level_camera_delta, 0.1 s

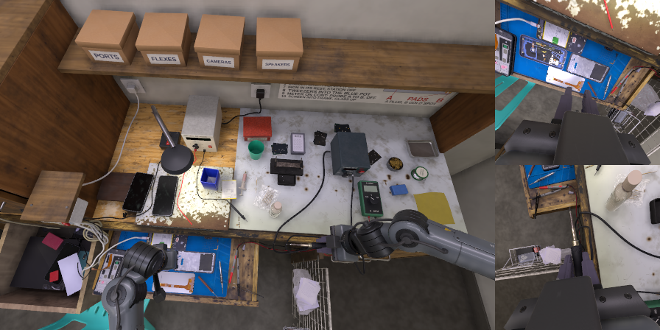R 238 794 74, -36 93 2, 5 0 100, 20. L -250 822 26, 0 100 0, 99 0 10, 22. Base. Head -6 66. Camera 1748, 0 91 41, 100 0 0

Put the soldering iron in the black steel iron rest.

R500500500500500500481 L500500500500500500500 B519444513 E501500
